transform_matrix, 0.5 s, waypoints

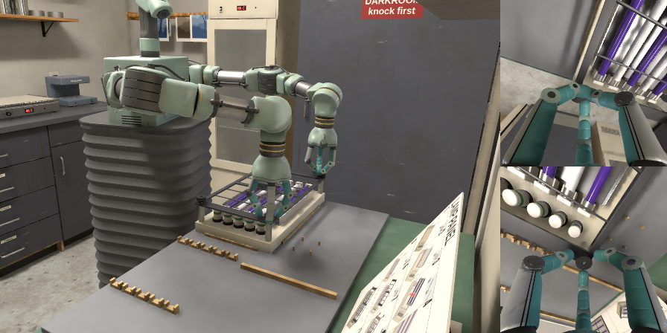R 517 -378 964, -1 -2 -100, 96 -28 0, 36, tips 0 -26 147, 23 13 146, -22 13 147. L 610 -18 964, -2 -1 -100, -81 -58 3, 10, tips 0 11 143, 9 9 138, -14 -6 145. Base. Camera 675 -1228 1359, -23 93 -30, 97 24 2
right matrix: 0.284 0.959 -0.008 0.517 0.958 -0.284 -0.020 -0.378 -0.022 -0.002 -1.000 0.964; gripper: 0.036; thumb: 0.000 -0.026 0.147; index: 0.023 0.013 0.146; middle: -0.022 0.013 0.147
left matrix: 0.581 -0.813 -0.025 0.610 -0.814 -0.581 -0.012 -0.018 -0.004 0.027 -1.000 0.964; gripper: 0.010; thumb: 0.000 0.011 0.143; index: 0.009 0.009 0.138; middle: -0.014 -0.006 0.145
base: 0.000 0.000 0.000

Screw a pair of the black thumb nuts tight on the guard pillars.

right matrix: 0.288 0.958 -0.010 0.517 0.957 -0.288 -0.021 -0.377 -0.023 -0.004 -1.000 0.963; gripper: 0.035; index: 0.022 0.013 0.146; middle: -0.023 0.013 0.147
left matrix: 0.583 -0.812 -0.019 0.612 -0.812 -0.583 -0.009 -0.019 -0.004 0.021 -1.000 0.964; gripper: 0.005; thumb: 0.000 0.000 0.138; index: -0.003 0.011 0.132; middle: 0.001 0.002 0.137
